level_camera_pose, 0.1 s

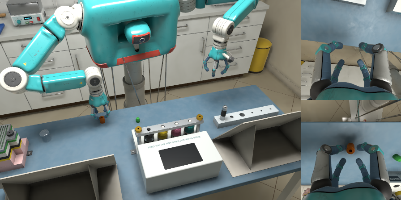R -251 783 818, 0 100 0, 86 0 -51, 42, tips 0 -28 123, 28 0 123, 0 28 123, -27 0 123. L 295 632 947, 0 100 0, -38 0 -93, 55, tips 0 34 123, 34 0 123, 0 -34 123, -34 0 123. Base. Camera 838, -1 65 76, 100 2 0
R437696455500600500586500449042t500500500i500500500m500500500r500500500 L574658487500600500462500407055t500500500i500500500m500500500r500500500 B500500500

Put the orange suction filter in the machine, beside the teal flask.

R437697455500600500586500449042r499500500
